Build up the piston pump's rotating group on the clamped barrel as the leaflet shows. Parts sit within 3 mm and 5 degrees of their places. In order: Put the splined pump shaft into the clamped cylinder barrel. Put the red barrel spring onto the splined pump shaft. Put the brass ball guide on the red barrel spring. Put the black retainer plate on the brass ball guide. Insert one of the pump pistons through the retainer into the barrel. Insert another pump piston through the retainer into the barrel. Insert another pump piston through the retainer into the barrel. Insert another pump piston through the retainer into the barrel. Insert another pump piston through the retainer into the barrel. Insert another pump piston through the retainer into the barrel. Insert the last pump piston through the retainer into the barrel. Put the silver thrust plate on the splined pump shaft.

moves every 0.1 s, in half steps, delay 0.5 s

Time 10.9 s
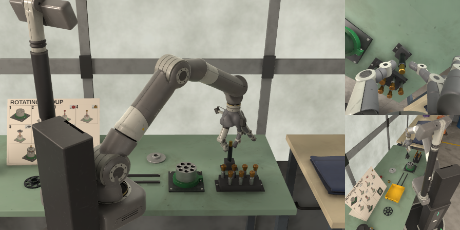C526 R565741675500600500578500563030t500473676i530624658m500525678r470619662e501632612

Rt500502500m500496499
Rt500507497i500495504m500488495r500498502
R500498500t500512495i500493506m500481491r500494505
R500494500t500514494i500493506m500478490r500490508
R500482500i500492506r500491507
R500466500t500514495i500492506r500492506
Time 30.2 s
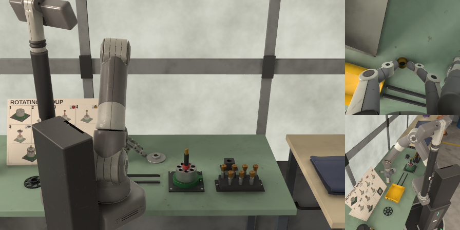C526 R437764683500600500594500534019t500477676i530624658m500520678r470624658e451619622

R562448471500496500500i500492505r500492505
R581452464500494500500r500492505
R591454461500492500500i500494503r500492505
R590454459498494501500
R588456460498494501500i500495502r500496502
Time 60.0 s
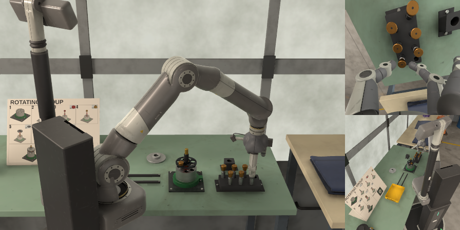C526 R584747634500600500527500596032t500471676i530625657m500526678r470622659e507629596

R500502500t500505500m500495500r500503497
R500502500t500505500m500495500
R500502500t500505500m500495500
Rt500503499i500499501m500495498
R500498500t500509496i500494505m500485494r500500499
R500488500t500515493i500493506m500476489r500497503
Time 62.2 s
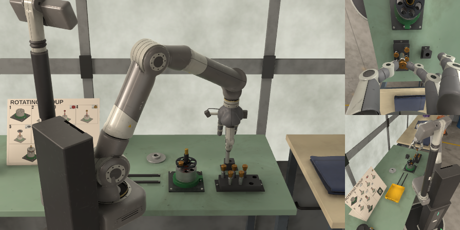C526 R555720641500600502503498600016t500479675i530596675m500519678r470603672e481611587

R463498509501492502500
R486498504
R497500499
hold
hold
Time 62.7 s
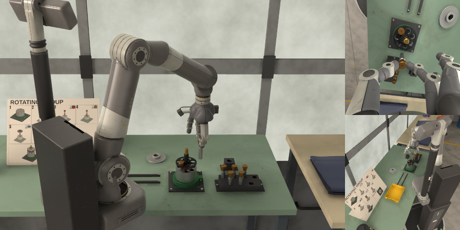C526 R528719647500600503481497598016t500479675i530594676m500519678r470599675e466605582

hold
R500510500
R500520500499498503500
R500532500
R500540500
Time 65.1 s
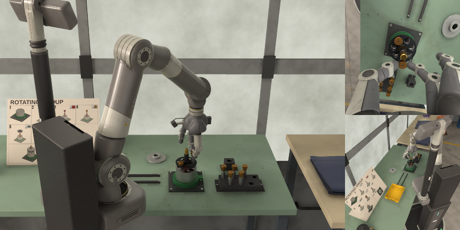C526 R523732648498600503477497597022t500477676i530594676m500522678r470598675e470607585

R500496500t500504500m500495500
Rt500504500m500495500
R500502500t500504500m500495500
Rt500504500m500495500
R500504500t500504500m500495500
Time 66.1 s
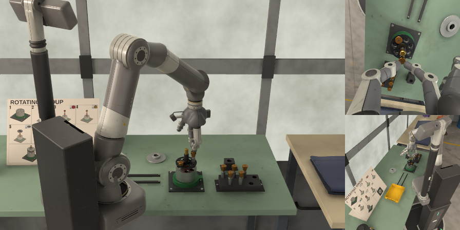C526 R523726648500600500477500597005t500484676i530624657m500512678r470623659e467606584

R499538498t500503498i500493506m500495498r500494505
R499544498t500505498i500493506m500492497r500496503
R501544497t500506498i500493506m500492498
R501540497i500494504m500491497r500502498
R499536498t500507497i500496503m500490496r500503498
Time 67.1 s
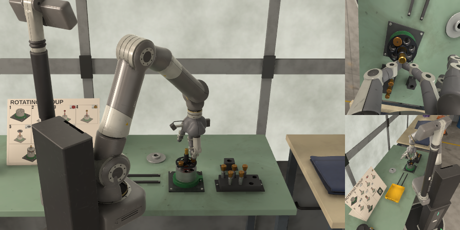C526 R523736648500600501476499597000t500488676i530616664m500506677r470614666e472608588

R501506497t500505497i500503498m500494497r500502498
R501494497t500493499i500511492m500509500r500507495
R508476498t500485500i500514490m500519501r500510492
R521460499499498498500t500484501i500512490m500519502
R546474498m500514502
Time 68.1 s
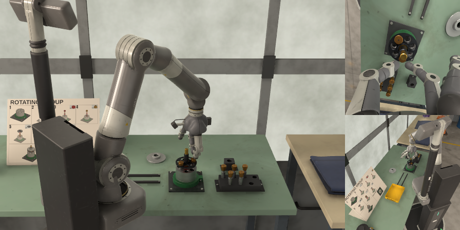C526 R525733648500600500476500597019t500477675i530621660m500520677r470623659e471607587

R603514495500496500500
R599514498501494497500
R591514498501494497500
R576516498
R553530498502498499500
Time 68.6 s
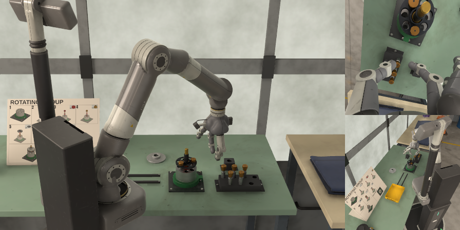C526 R546734647500600500472500596031t500471676i530624657m500526678r470624657e485614592

R527542498502498499500
R509540499
R501530502
R498516501
hold
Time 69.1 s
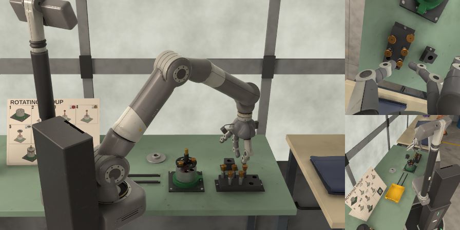C526 R572738646499600500467500594031t500471676i530625657m500526678r470624657e502625596

hold
hold
hold
R500500500t500506500m500494500
R500502500
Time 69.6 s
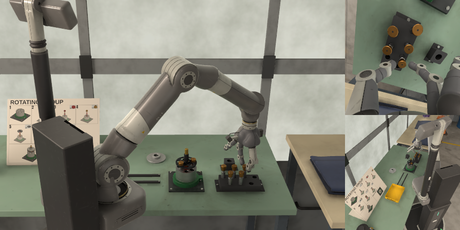C526 R578747646500600500466500594031t500471676i530625657m500526678r470624657e507629598

hold
R500504500t500506500m500494500
Rt500506500m500494500
Rt500503499m500494498
Rt500509496i500496503m500485493r500496503
R500498500t500515493i500493506m500475488r500493506
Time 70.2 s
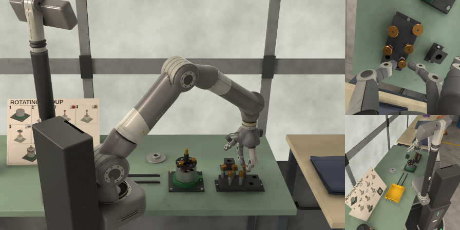C526 R578747646500600500466500594024t500475676i530625657m500522678r470624657e507629598

R500488500t500517493i500492507m500474488r500493506
R500470500t500517493i500492506r500492506
R500444500i500492506m500474488r500492506
R498422501i500492506r500492506
R491408501500502500500i500492505r500492505
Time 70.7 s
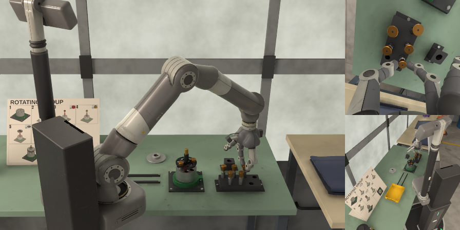C526 R578747646500600500466500594019t500478677i530625657m500520679r470624657e507629598

R480408505500504500500i500492505r500492505
R453428512500508500500i500496503r500493504
R429452518500514500500i500495503r500493504
R409476523500518500500
R401490526501520502500i500501499r500495502
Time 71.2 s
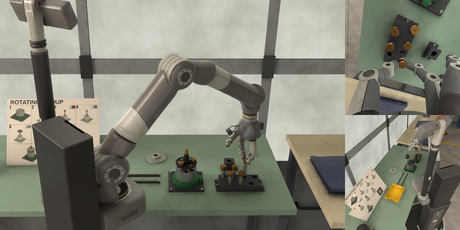C526 R578736646500600500466500594016t500479675i530612667m500519678r470612667e503626596

R397498528501522502500
R396498526501522502500r500497501
R396496526501520502500r500496502
R396496526501520502500
R399498527501520502500
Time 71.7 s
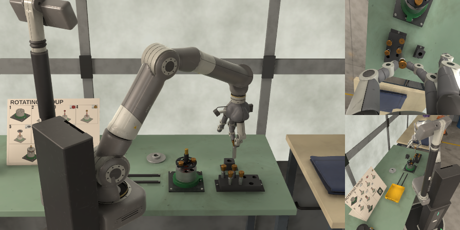C526 R563720650501600501476499597016t500479675i530601675m500519678r470601674e489616593

R400498524501520502500
R411496503501520502500
R425496481501520502500
R445498452501518502500
R461500437501516502500
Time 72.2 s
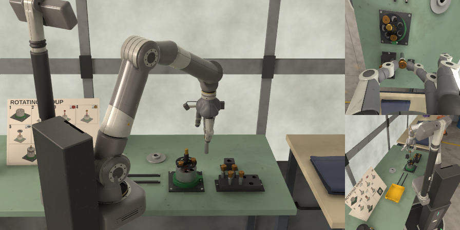C526 R535719658501600502496498600016t500479675i530602674m500519678r470596676e473609590

R478500445501512502500
R488498465501508502500
R495500484
R500500496498500501500
hold
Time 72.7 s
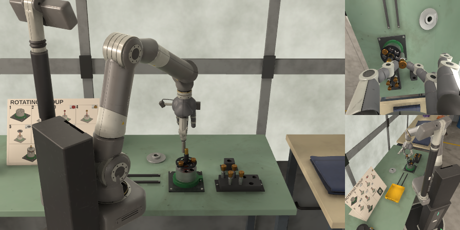C526 R512719656501600503515497599016t500479675i530603674m500519678r470594677e460604582

hold
hold
R500508500498500501500
R502522499
R502534499
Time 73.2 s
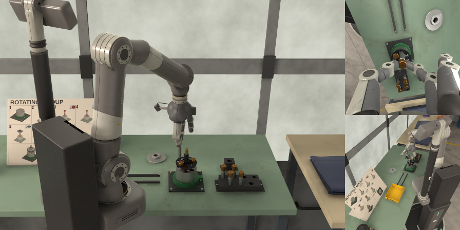C526 R509719647501600504521496598016t500479675i530603674m500519678r470594677e454603576

R501540497
R500540500
R501538502
R500532500
R500522500
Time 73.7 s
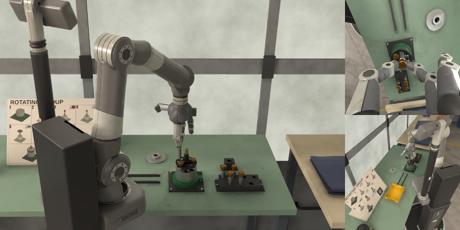C526 R509721648500600503521497598016t500479675i530603674m500519678r470594677e456603578

R499512498
hold
hold
Rt500512496i500504497m500480492
R500502500t500504499i500502499m500493498
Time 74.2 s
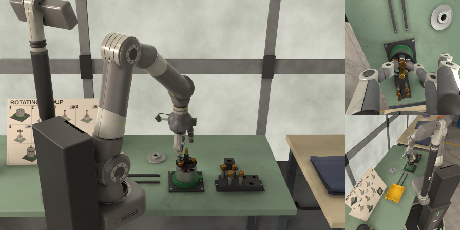C526 R509731647500600502521498598016t500479675i530603674m500519678r470594677e461604582

R500500500t500499500i500501500m500501500
R500496500t500498500m500502500
R498488501498500501500t500497500m500503500
R498480501t500496500i500499500m500503500
R498476501497500499500i500504498m500503500r500506497
R500476500t500504500i500522483m500495500r500530480
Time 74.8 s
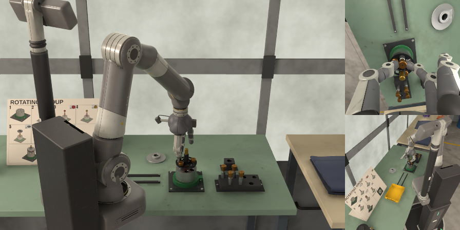C526 R509733647500600503521497598018t500478676i530602674m500519678r470594677e461604582

R498480501t500505500
R498486501498500501500
R498490501t500505500m500494500
Rt500504500m500495500
Rt500504500m500495500
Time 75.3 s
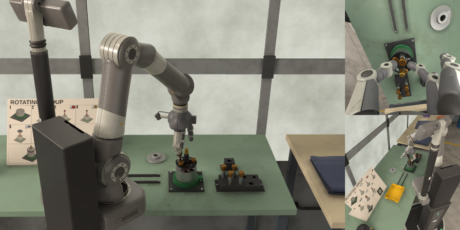C526 R509729648500600502521498598026t500474676i530602673m500523678r470595676e460604581

R500502500t500504500m500494500
Rt500504500m500494500
R500504500t500504500m500494500
R500506500t500504500
R500508500t500504500
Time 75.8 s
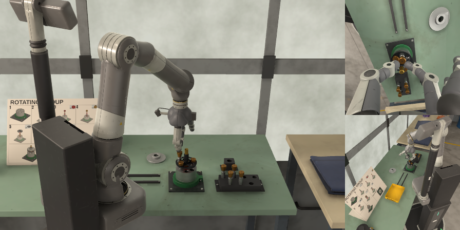C526 R508725648500600501521500598011t500481676i530624657m500515678r470624657e458604580

R500514500t500504500
R500520500t500501500m500498499
R500528500t500504498i500498502m500491496r500498502
R501536497t500503499i500496504m500494498r500496504
R501540497i500495505r500495505
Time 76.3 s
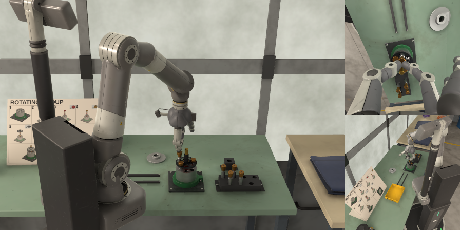C526 R508727648500600500521500598000t500486676i530624657m500508679r470624657e459604581

R500540500t500505498i500493505m500492497r500493505
R499536498t500506497i500493506m500491496r500493505
R501532497t500507497i500494504m500490496r500495504
R501520497t500505498i500496503m500492497r500497503
Rt500506498i500498501m500492498
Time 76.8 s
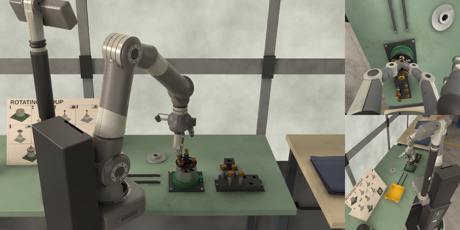C526 R509733648500600501521499598000t500487676i530622659m500506677r470622659e461605583

Rt500507498i500498501m500491498
Rt500507497i500498501m500490497r500500499
R500516496r500501499
R500506496t500502498i500502499m500497498r500504497
R501488494t500492500i500509494m500511501r500508494
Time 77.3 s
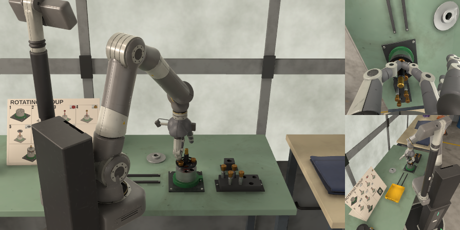C526 R508737648500600501521499598000t500487676i530613666m500505676r470615665e464606586

R505456497t500485500i500511492m500520501r500509492
R514426496t500485501i500510492m500519502r500508493
R532426492499504498500m500513501r500505496
R556444489498506501500
R580476486498508501500
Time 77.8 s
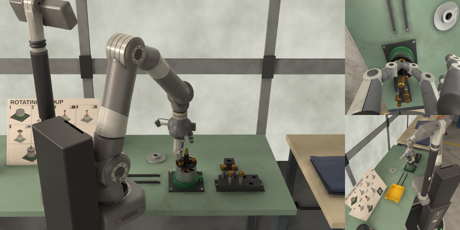C526 R508737648500600501521499598000t500487675i530613666m500506677r470616664e464606586

R596506481498510501500m500501500
R600524479500510500500
R601532480500510500500
R601534480499510498500
R601536480501510497500
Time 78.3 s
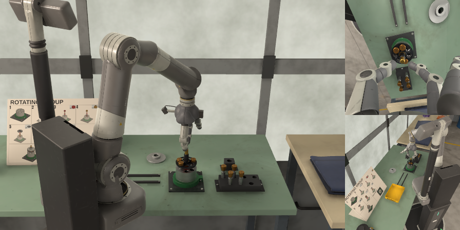C526 R516722646500600500523500597030t500472676i530624657m500525678r470625656e460604580

R598536480502510499500
R597534478502510499500
R595534479501510497500
R586534483501510497500
R559542489
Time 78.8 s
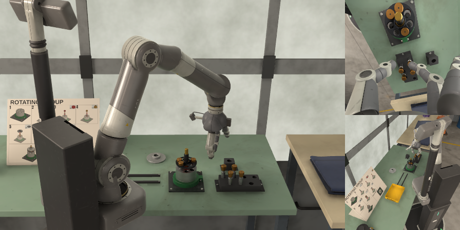C526 R545728640499600499533501594032t500471676i530625657m500526678r470625657e476609588

R532548495501502497500
R511544498
R502532499
R500516500
R500504500500500500500
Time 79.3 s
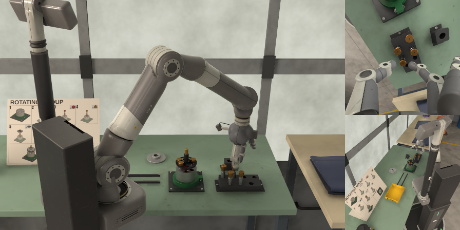C526 R570738634499600500542500591032t500471676i530625657m500526678r470625657e494619593

hold
hold
R500500500t500505500m500496500
R498502501t500506500m500495500
hold
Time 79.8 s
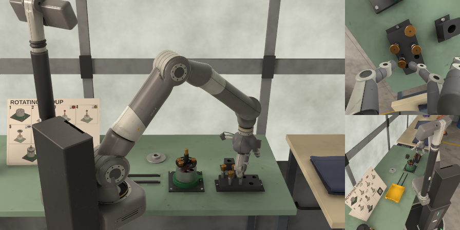C526 R573747634500600500542500591032t500471676i530625657m500526678r470625657e500623596

R500502500t500506500m500495500
R500502500t500506500m500495500
R500504500t500501500m500499500
R500502500t500506498i500499501m500491497r500498501
R500498500t500512495i500495504m500481492r500495504
R500486500t500517492i500491507m500474488r500493506
R500468500i500492507r500492506
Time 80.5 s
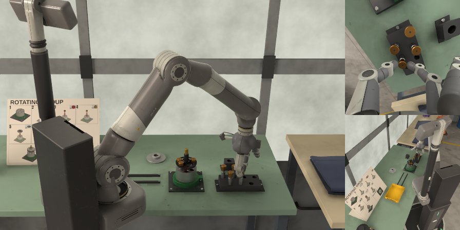C526 R573747634500600500542500591021t500477676i530625657m500521678r470625657e500623596

R500440500t500517493i500492506m500474489r500492506
R498418501i500492506r500492506
R489404502i500492506r500492505
R473408502500502500500i500492505r500492505
R446430507500504500500i500494504r500492505
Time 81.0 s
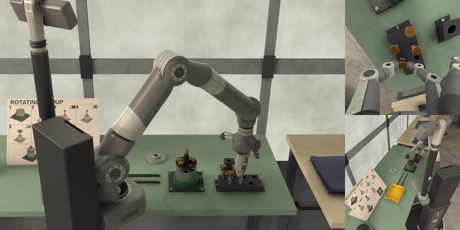C526 R573747634500600500542500591017t500479676i530622660m500520678r470621659e500623596

R417458511500506500500i500498501r500492505
R399480515500506500500t500516494i500497502r500492505
R392492515500506500500
R391496513501506502500
R393496514501508502500
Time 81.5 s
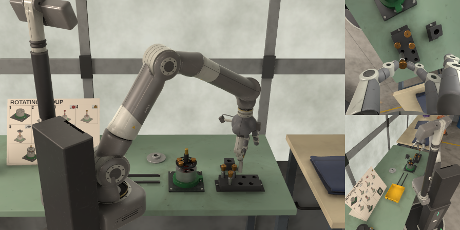C526 R570725634501600501543499590016t500480675i530609670m500520678r470608669e490616591

R399496515501508502500i500500499
R410498513501506502500
R434498508i500500499
R461498505500502500500i500496502
R483500503i500493503
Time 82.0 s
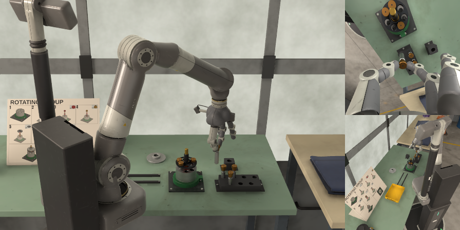C526 R543719638501600501548498588016t500480675i530603673m500519678r470599675e471607584

R496500500499500503500
hold
Ri500498501
R500500500
hold
